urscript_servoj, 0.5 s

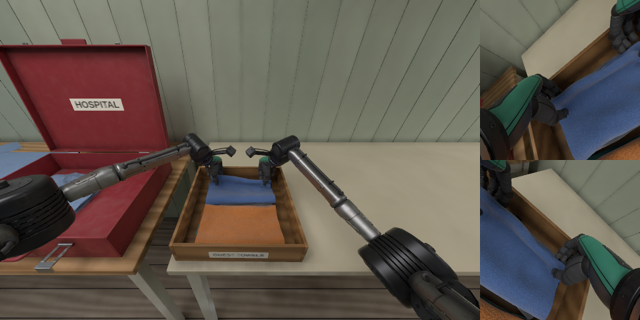R joints 61 16 -39 73 32 -77 24, 659 -95 61, -10 5 -99, 99 14 -9, 22, tips 15 29 124, 21 65 125, 4 66 125, -13 64 121, -28 65 109. L joints 87 29 -85 72 63 -59 43, 660 92 63, -10 -6 -99, -99 13 9, 22, tips 15 -28 124, 21 -65 125, 4 -66 125, -12 -65 122, -28 -66 109. Torso joints 222. Base. Head 0 25. Camera 160 0 492, 83 0 -55, 0 -100 0
servoj([1.0638, 0.2782, -0.6782, 1.2662, 0.5570, -1.3489, 0.4197]) # right
rq_move(197) # right
set_thumb([0.015, 0.029, 0.124]) # right
set_index([0.021, 0.065, 0.125]) # right
set_middle([0.004, 0.066, 0.125]) # right
set_ring([-0.013, 0.064, 0.121]) # right
set_little([-0.028, 0.065, 0.109]) # right
servoj([1.5216, 0.4991, -1.4759, 1.2593, 1.0938, -1.0371, 0.7418]) # left
rq_move(197) # left
set_thumb([0.015, -0.028, 0.124]) # left
set_index([0.021, -0.065, 0.125]) # left
set_middle([0.004, -0.066, 0.125]) # left
set_ring([-0.012, -0.065, 0.122]) # left
set_little([-0.028, -0.066, 0.109]) # left
set_torso([0.222])
set_base([0.000, 0.000, 0.0000])
set_head([0.0017, 0.4359])

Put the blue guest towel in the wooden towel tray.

servoj([1.0865, 0.2812, -0.6684, 1.2838, 0.5632, -1.3797, 0.4200]) # right
rq_move(183) # right
set_thumb([0.015, 0.024, 0.124]) # right
set_index([0.021, 0.069, 0.125]) # right
set_middle([0.004, 0.069, 0.125]) # right
set_ring([-0.013, 0.070, 0.121]) # right
set_little([-0.028, 0.072, 0.109]) # right
servoj([1.5597, 0.5083, -1.4863, 1.2708, 1.1241, -1.0439, 0.7426]) # left
rq_move(185) # left
set_thumb([0.015, -0.025, 0.125]) # left
set_index([0.021, -0.069, 0.125]) # left
set_middle([0.004, -0.069, 0.125]) # left
set_ring([-0.012, -0.069, 0.122]) # left
set_little([-0.028, -0.071, 0.109]) # left
